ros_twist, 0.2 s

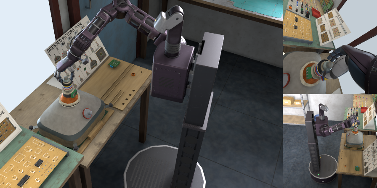R 517 112 1027, 0 0 -100, 80 61 0, 38, tips 12 13 105, 18 64 105, 3 64 105, -11 64 102, -23 64 92. Base. Camera -118 1130 2067, 18 -69 -70, -96 -28 3

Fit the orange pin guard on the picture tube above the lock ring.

twist: {linear: {x: -0.024, y: -0.073, z: 0.114}, angular: {x: 0.01, y: 0.01, z: 0.13}}
gripper: {position: 0.035}
thumb: {thumb_x: 0.000, thumb_y: -0.006, thumb_z: 0.000}
index: {index_x: 0.000, index_y: 0.000, index_z: -0.001}
middle: {middle_x: 0.000, middle_y: -0.004, middle_z: 0.001}
ring: {ring_x: 0.000, ring_y: 0.000, ring_z: 0.000}
little: {little_x: 0.000, little_y: 0.000, little_z: 0.000}
cmd_vel: {linear: {x: 0.000, y: 0.000}, angular: {z: 0.00}}
